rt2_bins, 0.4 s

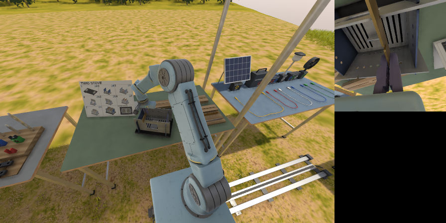R 575 170 180, -1 -4 -100, 41 91 -4, 2. Base. Camera 16 164 742, 67 -18 -72, -26 -97 0

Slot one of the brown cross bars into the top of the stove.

0 127 128 128 128 128 128 255 128 128 128
